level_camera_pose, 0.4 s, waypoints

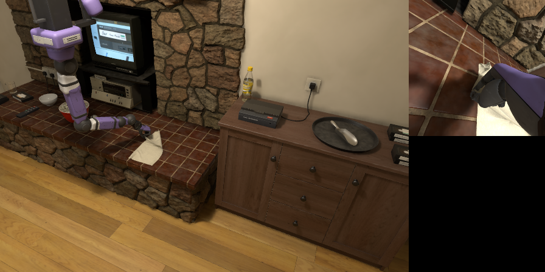R -413 1224 1761, -1 100 -1, 68 2 73, 0, tips 17 45 122, 16 59 122, 6 38 86, -9 31 76, -18 32 67. Base. Camera 1241, 2 56 83, 100 -3 0
R397806690499600499568502573000t500500500i500500500m500500500r500500500l500500500 B500500500

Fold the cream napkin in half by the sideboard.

Rt506540470i508461478m501498495r500498494l502499494 B500499500
